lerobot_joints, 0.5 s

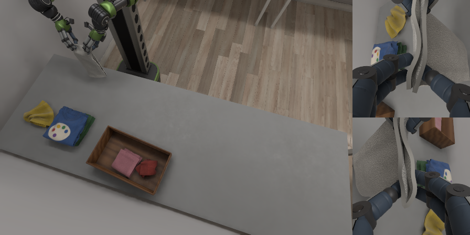R joints -16 -26 126 23 -92 -4, 370 -46 1060, 61 53 -59, 70 1 72, 3, tips 0 -13 147, 12 8 148, -12 8 148. L joints -15 -26 126 22 -92 -4, 371 48 1061, 61 -52 -59, -70 0 -72, 3, tips 0 13 147, 12 -6 147, -12 -8 147. Torso joints 832. Base. Camera 894 734 1835, -33 -9 -94, -28 96 1
{"right_j1.pos": -15.7, "right_j2.pos": -26.3, "right_j3.pos": 126.3, "right_j4.pos": 22.5, "right_j5.pos": -91.9, "right_j6.pos": -4.4, "right_grip.pos": 3, "right_thumb_x.pos": 0.0, "right_thumb_y.pos": -12.5, "right_thumb_z.pos": 147.4, "right_index_x.pos": 11.5, "right_index_y.pos": 7.6, "right_index_z.pos": 148.3, "right_middle_x.pos": -11.5, "right_middle_y.pos": 8.4, "right_middle_z.pos": 148.4, "left_j1.pos": -15.5, "left_j2.pos": -26.5, "left_j3.pos": 126.5, "left_j4.pos": 22.3, "left_j5.pos": -91.9, "left_j6.pos": -4.1, "left_grip.pos": 2, "left_thumb_x.pos": 0.0, "left_thumb_y.pos": 12.6, "left_thumb_z.pos": 147.0, "left_index_x.pos": 11.5, "left_index_y.pos": -6.0, "left_index_z.pos": 147.3, "left_middle_x.pos": -11.5, "left_middle_y.pos": -8.2, "left_middle_z.pos": 147.5, "t1.pos": 832.4, "forward.pos": 0.0, "left.pos": 0.0, "turn_left.pos": 0.0}

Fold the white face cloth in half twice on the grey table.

{"right_j1.pos": -20.6, "right_j2.pos": -34.8, "right_j3.pos": 132.9, "right_j4.pos": 22.2, "right_j5.pos": -89.1, "right_j6.pos": -0.2, "right_grip.pos": 0, "right_thumb_x.pos": 0.0, "right_thumb_y.pos": -1.1, "right_thumb_z.pos": 142.7, "right_index_x.pos": 11.5, "right_index_y.pos": -1.8, "right_index_z.pos": 144.5, "right_middle_x.pos": -11.5, "right_middle_y.pos": -0.1, "right_middle_z.pos": 145.1, "left_j1.pos": -20.0, "left_j2.pos": -35.0, "left_j3.pos": 133.1, "left_j4.pos": 22.2, "left_j5.pos": -89.1, "left_j6.pos": -0.6, "left_grip.pos": 0, "left_thumb_x.pos": 0.0, "left_thumb_y.pos": 2.7, "left_thumb_z.pos": 143.1, "left_index_x.pos": 11.5, "left_index_y.pos": 0.6, "left_index_z.pos": 144.4, "left_middle_x.pos": -11.5, "left_middle_y.pos": -1.0, "left_middle_z.pos": 144.4, "t1.pos": 832.4, "forward.pos": -0.1, "left.pos": 0.0, "turn_left.pos": 0.0}
